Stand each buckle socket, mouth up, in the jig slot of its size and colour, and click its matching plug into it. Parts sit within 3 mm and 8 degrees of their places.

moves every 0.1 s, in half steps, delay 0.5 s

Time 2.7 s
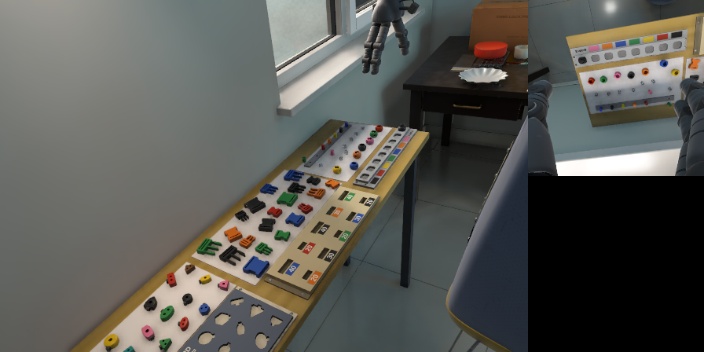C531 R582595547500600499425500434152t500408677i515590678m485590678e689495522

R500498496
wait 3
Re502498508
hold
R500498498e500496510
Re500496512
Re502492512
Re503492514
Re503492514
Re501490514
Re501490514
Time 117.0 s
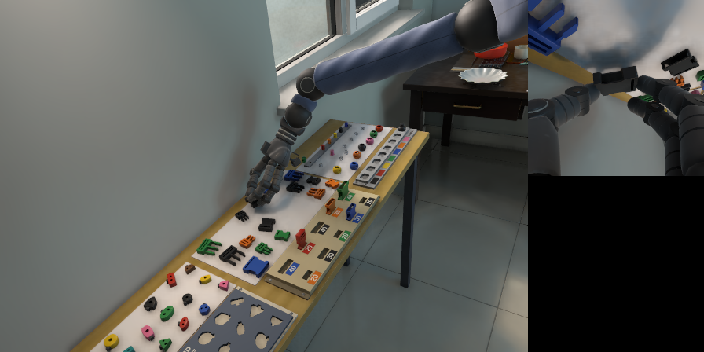C531 R469660484440571463535482408039t500469677i515534678m485526678e615560474

R535510471504552500500
R537518471506554506500
R535524471506552510500e541536476
R535526471506550512500e533538475
R533526471507548516500
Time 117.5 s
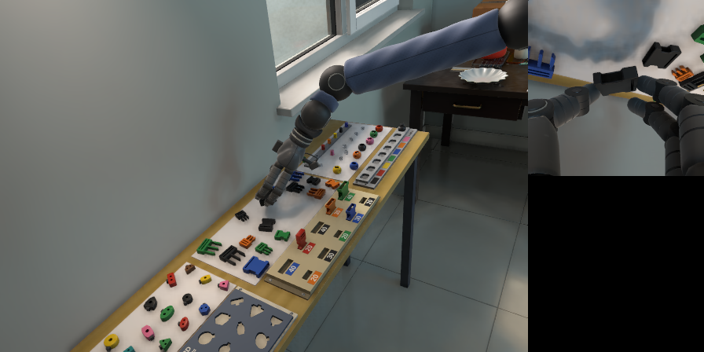C531 R479657478438578495488485402039t500469676i515534678m485526678e637562474

R531526473507542516500
R523520479505530514500
R514512487504520510500
R506504494
hold
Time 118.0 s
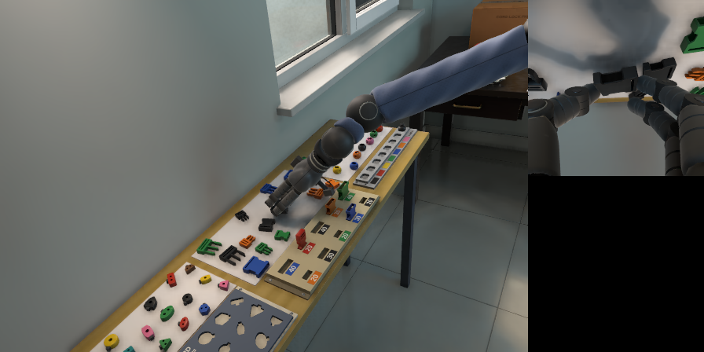C531 R489662472439574529444486418039t500469676i515534678m485526678e649570469

R500498498
hold
Rt500502500i500497499
Rt500501500i500499500
Rt500499500i500501500m500501500
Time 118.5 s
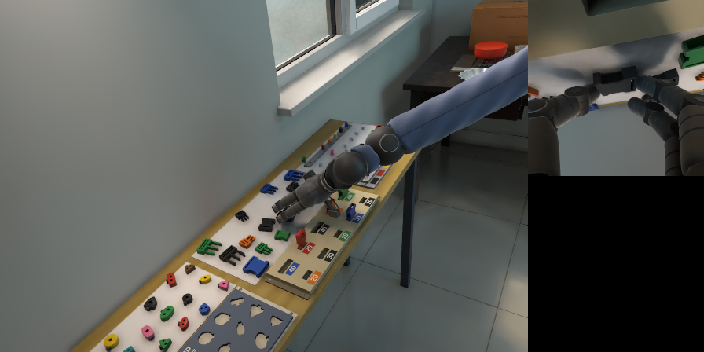C531 R493666469441568544430483431039t500469676i515534678m485526678e653579463

R500494498t500498500i500502500m500503500
R500492498t500496500i500503500m500504500
R500484498494502502500t500496500i500504500m500505500
R502474500484504503500t500495500i500503500m500508500
R504460502468506505500i500501500m500507500
R504450506454510506500t500499500i500497500m500503500
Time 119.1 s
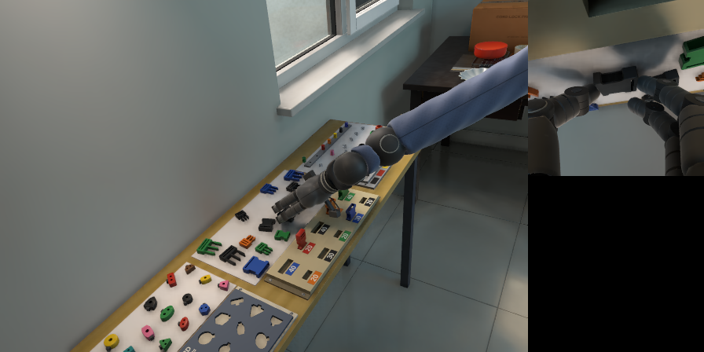C531 R493666469440567544430483431040t500468677i515534678m485526678e653579463

R504446506444512504500t500501500e505470518
R504450506440514502500e497468520
R504466508438514500500
R504482508438514498500
R504490506438516498500
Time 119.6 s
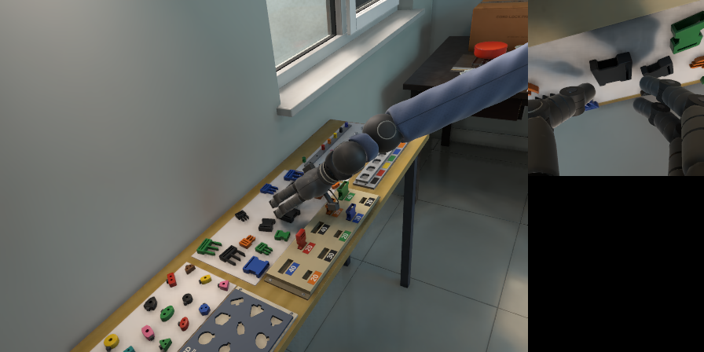C531 R493661469440571537429473435052t500462677i515539678m485535678e655577464

R504496506438516496500
R504502506440516492500
R502510504440514490500
R500518504440514488500
R502526506439514486500
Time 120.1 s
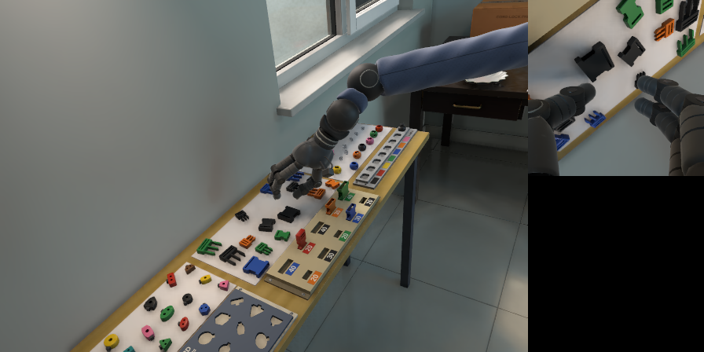C531 R494652471440580503423444468050t500463677i515536678m485536678e655571468

R502530504441512484500
R502530502443510482500
R502530500445510482500e398490506
R500526500451508482500e396472512
R502516504465506485500e408472509
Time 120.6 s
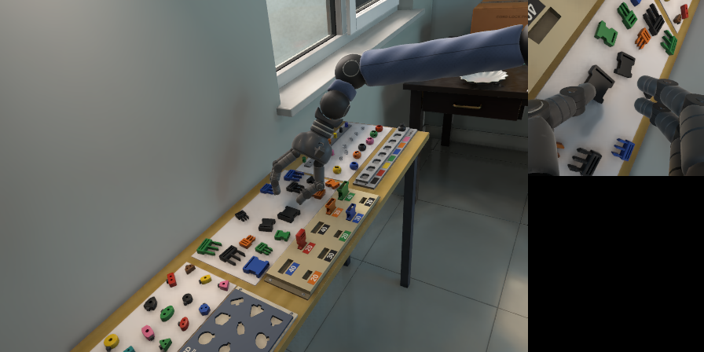C531 R495655472444576467418445513050t500463677i515536678m485536678e646574467

R500508500480502491500e430480501
R502502498492500496500
R502498496
hold
hold
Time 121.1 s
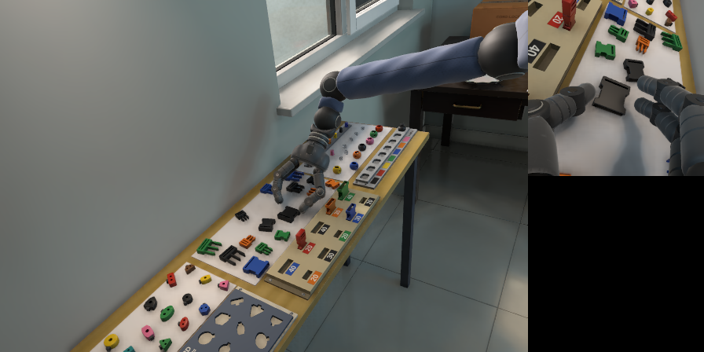C531 R496663472450559436414475544050t500463677i515536678m485536678e624574467

hold
hold
R502506496500506498500
R502514498500512498500e518510497
R504512496e512502500
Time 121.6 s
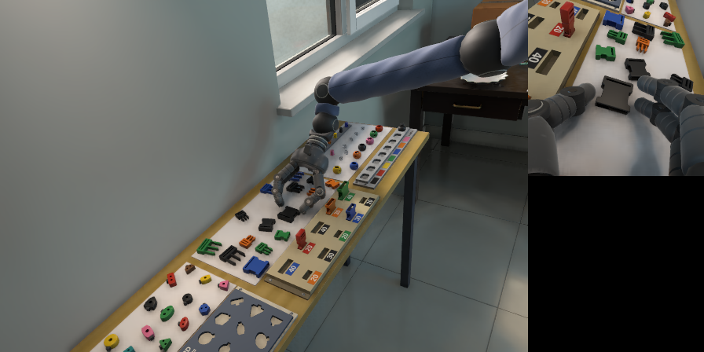C531 R496665473451554431414483547050t500463677i515536678m485536678e616572467

R502502498e496492502
hold
R500500498
hold
Rt500505500i500494499m500496500
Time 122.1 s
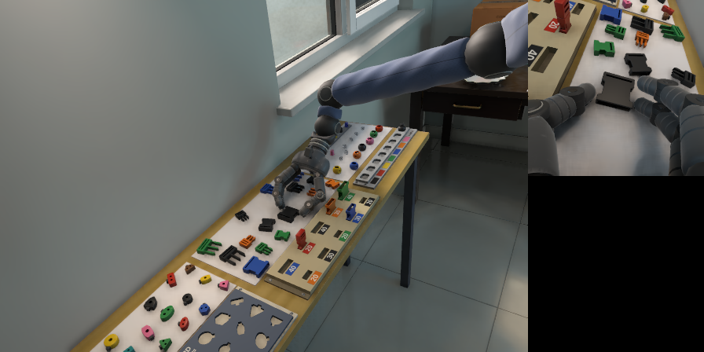C531 R496667473449555434416484551050t500463677i515536678m485536678e619574467

hold
Rt500505500i500495500m500496500
Rt500500501i500496500m500500501
Rt500502499i500499500m500498500
Rt500503499
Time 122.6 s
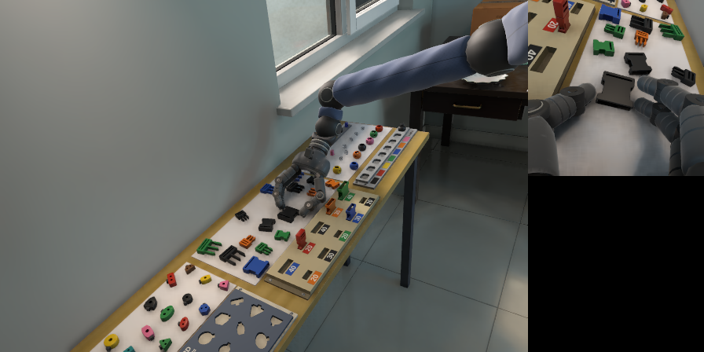C531 R496667473449555434416484552050t500463676i515536678m485536678e620573468

Rt500505499i500499500m500496499
hold
hold
hold
Rt500503499
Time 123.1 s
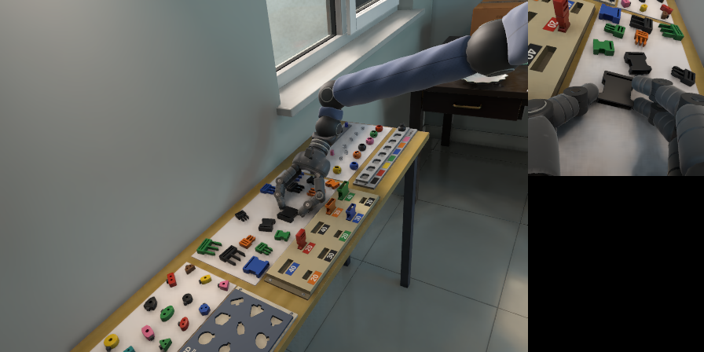C531 R496667473449555434416484552042t500467677i515529678m485533678e620573468

R500494496
R502488496
R502478496504500502500
R506462492512496506500
R509450484524492511500
R517448475543484516500
R521452469557478520500
R521466465563474522500
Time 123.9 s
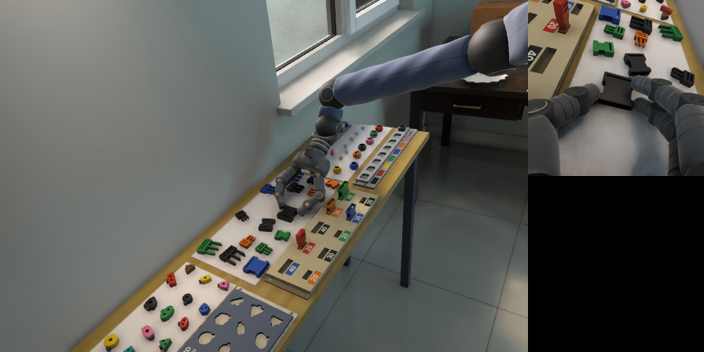C531 R496666473448555434416483552040t500468676i515528678m485534678e621573468

R521482463565470522500
R521490463567466517500
R523496461567464513500
R523496461566464511500
R523494461566464507500
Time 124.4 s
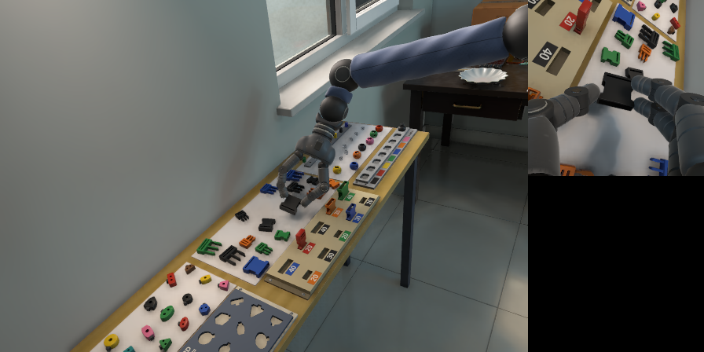C531 R500655468448569450415456529040t500468676i515528678m485534678e641567471

R523494463566462501500
R521496461566462499500
R521496461566462495500e500492504
R523496463566462491500
R521496465562464488500
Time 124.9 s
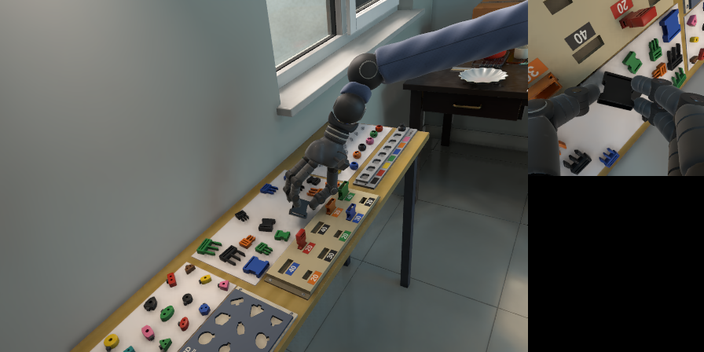C531 R506654459448583481423445468040t500468676i515528678m485534678e656560474

R519500467554468486500
R513498475540476488500
R507498484526486493500
R504504492512494496500
R502508496
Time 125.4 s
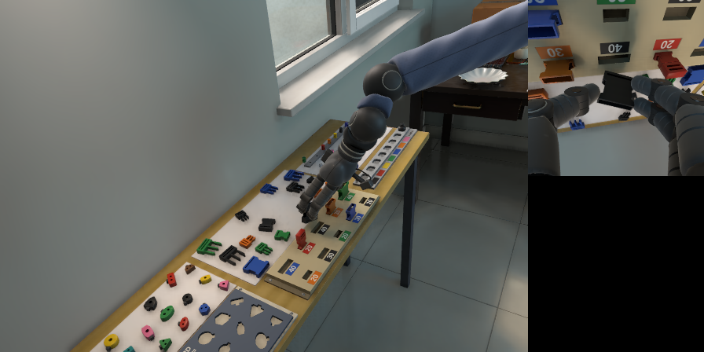C531 R512654451451586516444483419040t500468676i515528678m485534678e657558475

R500508498
R500506498t500502500m500495499
hold
hold
hold
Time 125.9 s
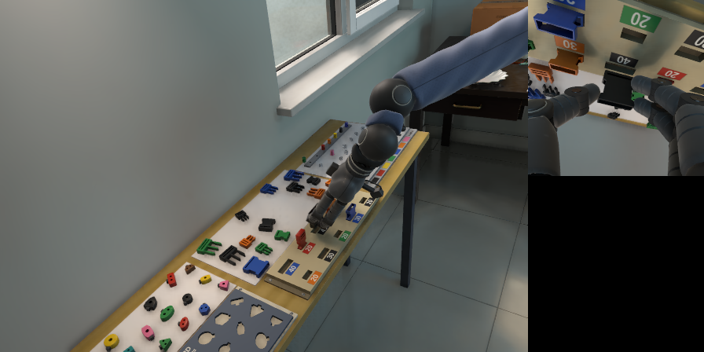C531 R515654447454583531458510410040t500468676i515528678m485534678e654561474

R502500496502500502500
R504504496502502502500
R504504498
R500504498
R500506498
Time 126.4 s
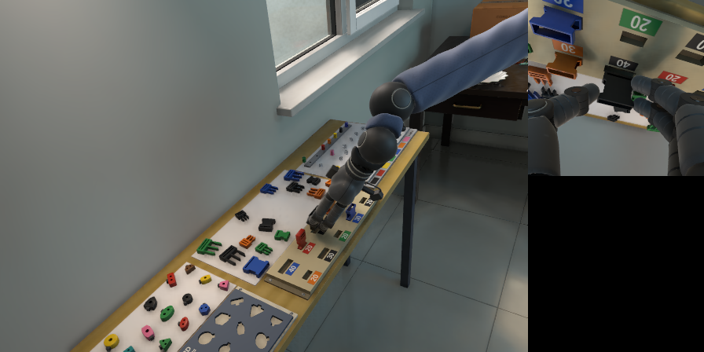C531 R514656447454583531458510410040t500468677i515528678m485533678e654562473

R500506496
R502506498
R500508498
R500508498
R500506498
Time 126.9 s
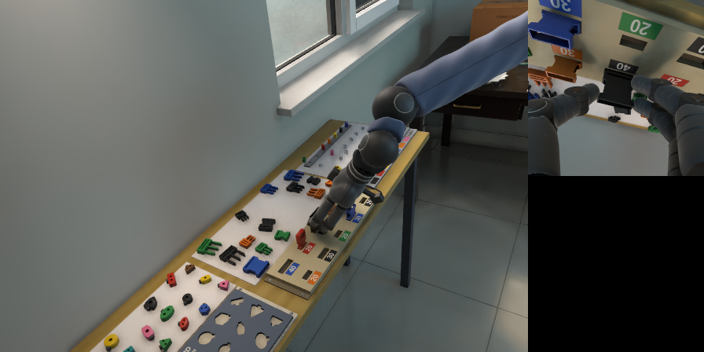C531 R515658447454583532457510410040t500468677i515528678m485533678e654562473

R500504498
R500500496
hold
hold
R500496498
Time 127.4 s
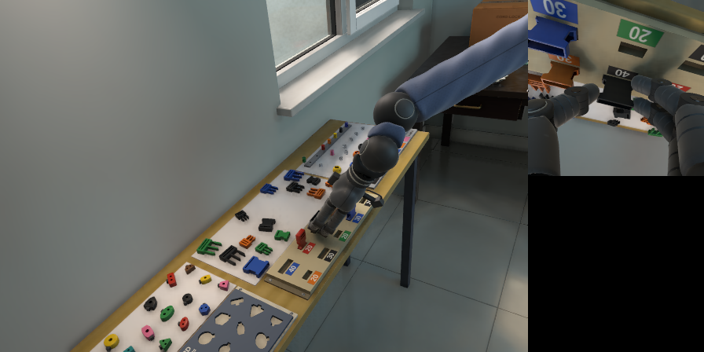C531 R515661447454583532457510410040t500468677i515528678m485533678e655563472

R500494498t500501500m500499500
Rt500499500i500501500m500501500
R500492498t500498500i500502500m500502500
R500484498t500496500i500504500m500503500
R500474500i500504500m500503500
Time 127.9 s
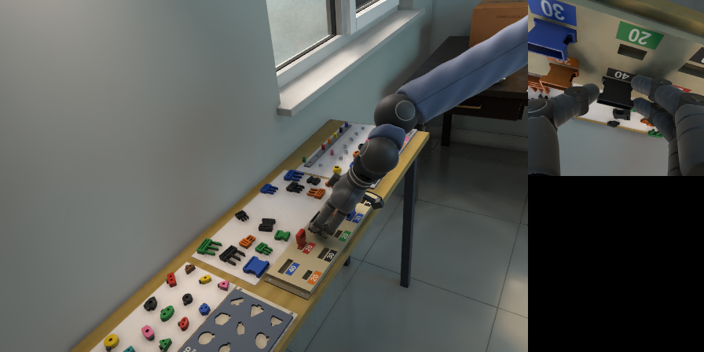C531 R515661447454583532457510410040t500468677i515528678m485533678e655564472

R502462512498500496500i500505500m500501500
R503454530494498488500i500504500m500499500
R504454552489496480500e467460523
R505458572485496473500t500505500i500497500m500496500
R507474584481496467500i500496500m500495500
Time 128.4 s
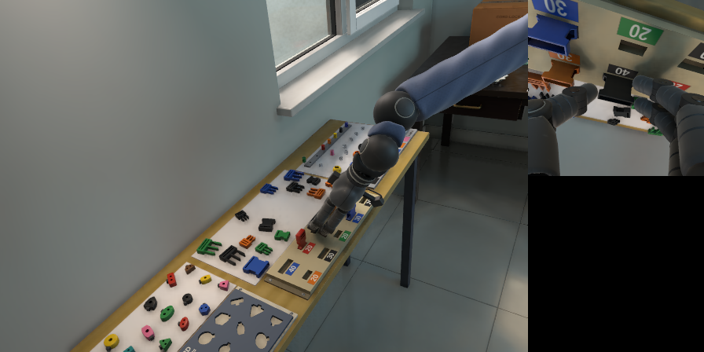C531 R515659447453583532457510410046t500464677i515531678m485536678e655563472

R507494588479494465500t500503500i500498500m500498500
R507518590479494465500t500507498i500495499m500495499
R505536588481494467500t500501500i500499500m500498500e420494505
R505544580481496469500t500499500e410476509
R503544568483496473500e406460512
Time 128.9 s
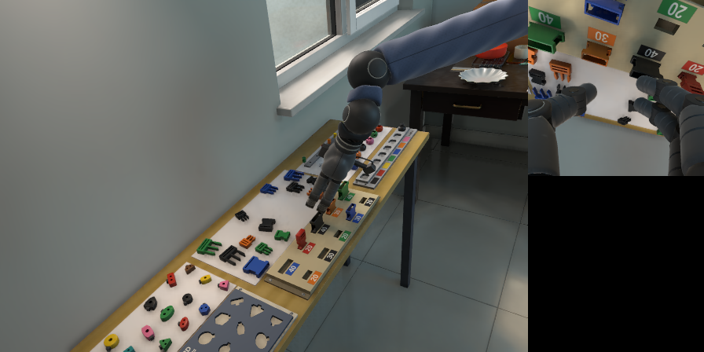C531 R516649460465591523461508408045t500466677i515533678m485534678e649555477

R502534550489496480500e422462509
R503522530496498488500e446476504
R504508512500500494500e472490501
Re488500498
hold
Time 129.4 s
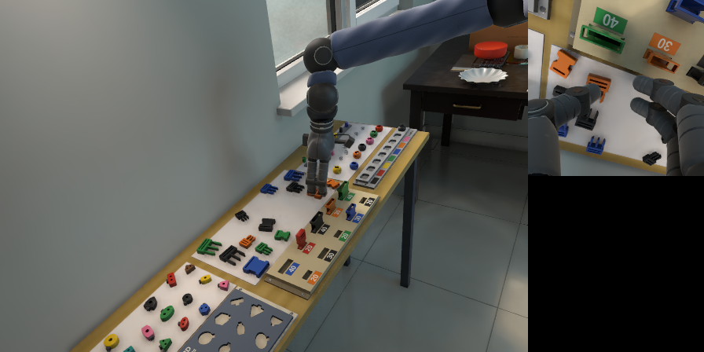C531 R517658483493600503468501405039t500469676i515530678m485530678e631550480

hold
hold
hold
R498510498e486494501
R496520498498502500500e478490501
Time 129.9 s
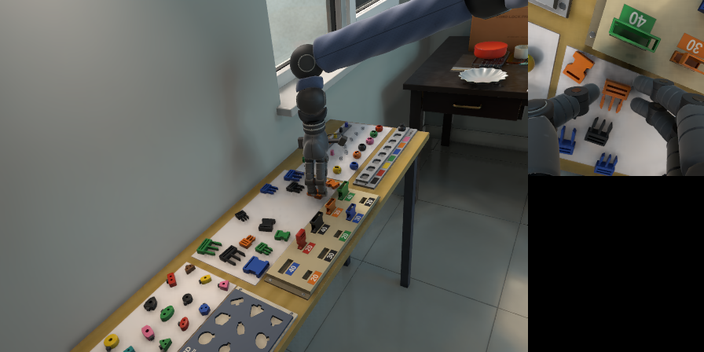C531 R518663489501600499470499405040t500468676i515530678m485530678e620544481

R496518498e482494501
R500514498500500500500e490504498
R500506498e494508496
R502502498
R502502498
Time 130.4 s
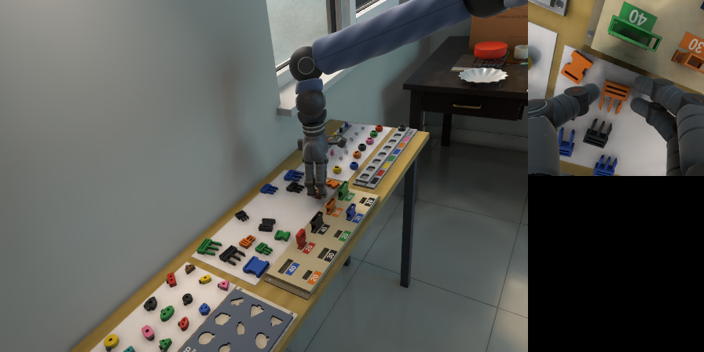C531 R518665489502600499469500405040t500468676i515530678m485530678e619543481

hold
Rt500504500i500496500m500496500
Rm500495500
Rt500504500i500495500
Rt500504500i500495500m500495500
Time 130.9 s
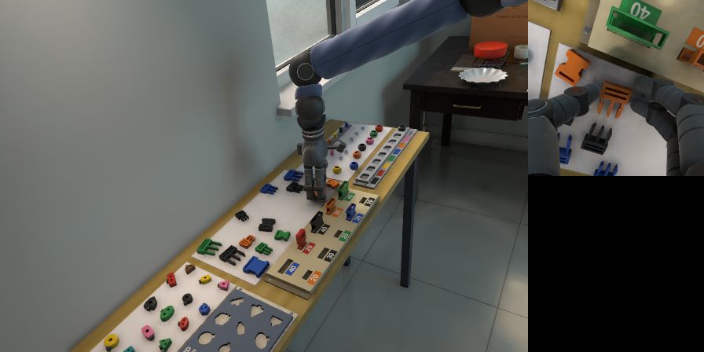C531 R517668489501600499469499405040t500468676i515530678m485530678e617543481

Rt500499500i500496500m500500501
Rt500502499i500500499m500498499
Rt500504499i500500499m500497499
hold
Ri500499500
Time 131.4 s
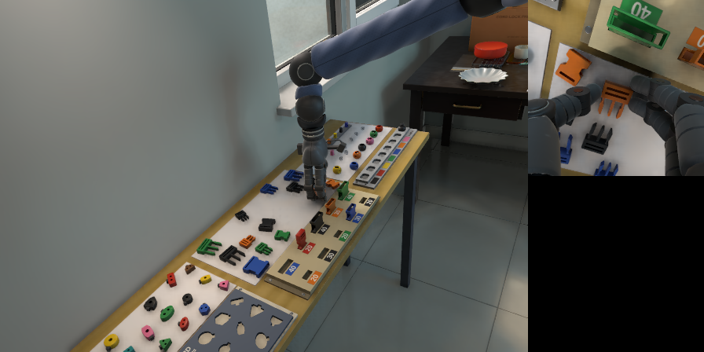C531 R517668489501600499469499405034t500470676i515526678m485527678e617543481

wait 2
R502498496
R502496496
R502490496
R500482496500496500500
R490474494500484500500
R478470493500468500500
R461478487500446500500
R451490484500426500500
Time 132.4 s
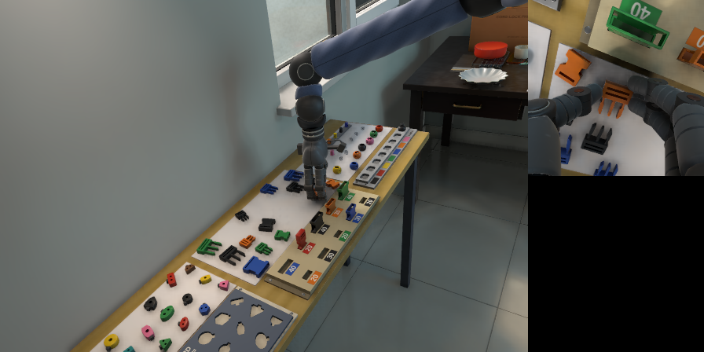C531 R517668489502600499469499405031t500472676i515523677m485527678e617543481

R441500482500416500500
R441508484500412500500
R443512484500416500500e431494485
R453516484502424500500e437496484
R465514487502446502500e455498488
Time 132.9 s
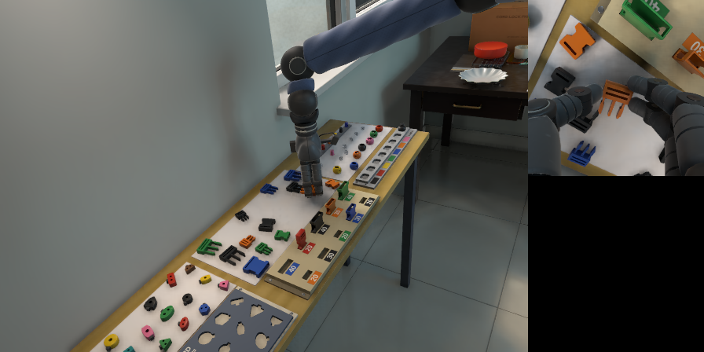C531 R511663487502600499501499400031t500472676i515523677m485527678e613540481

R480510491500466502500e472502491
R492502494500484500500
hold
hold
hold
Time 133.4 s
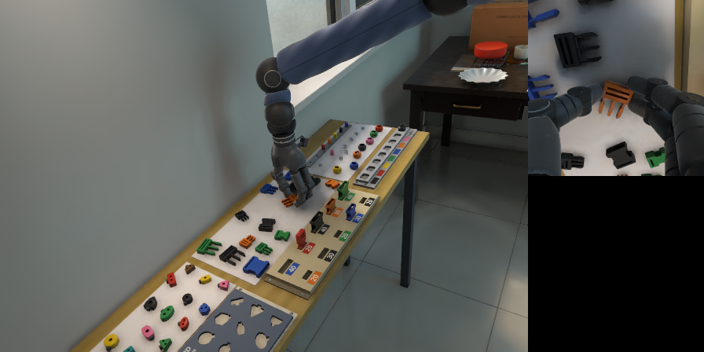C531 R497667484503600500569498428031t500472676i515523677m485527678e596538478

Rt500501500m500498500
R500494498t500499500m500499500
Rt500498500i500502500m500501500
R502492498500502502500t500497500i500503500m500503500
R502484498498512504500t500496500i500505500m500504500
R502474498494528508500t500497500i500506500m500504500
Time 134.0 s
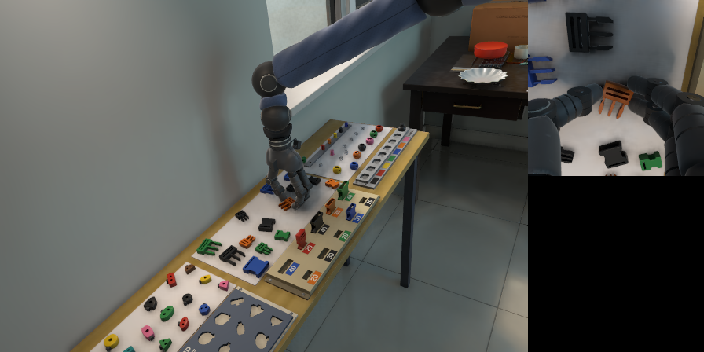C531 R495668483502600500576498435030t500472676i515523677m485527678e592537477

R502458498487554515500i500506501
R506446498479576519500t500501500i500502501m500499500
R508440498473590519500
R506440498465596517500
R504448500459596516500i500501500
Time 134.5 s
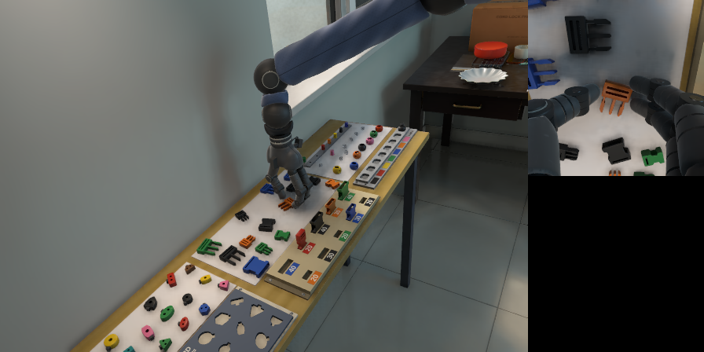C531 R495666483500600499572499430038t500468676i515527677m485531678e594537477

R504462500452594512500i500501500
R506480500448592508500e574532495
R506494500444590506500
R506506500438586502500
R506516500434584499500
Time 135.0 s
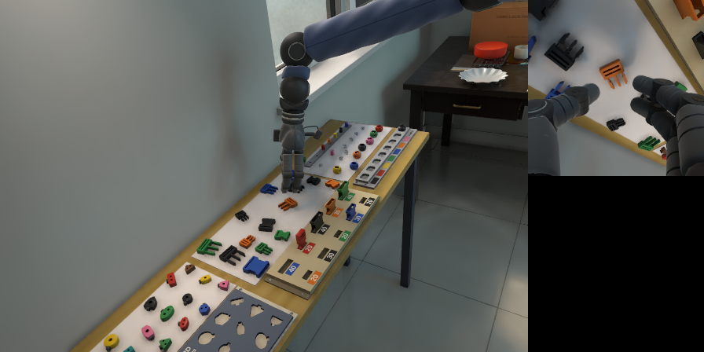C531 R495652483478596484504484401040t500468676i515530678m485530678e615539482

R506528500430580497500
R506538500426576495500
R504544498420570491500
R504544498418566489500
R504544498419558487500
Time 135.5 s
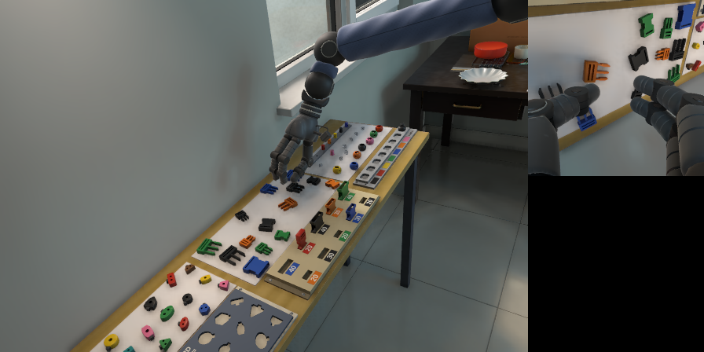C531 R496649483454582467435443450040t500468676i515531678m485530678e635549480

R506540496425548487500
R504528496444534490500
R502518496464520493500
R500506496482510497500
R500500496
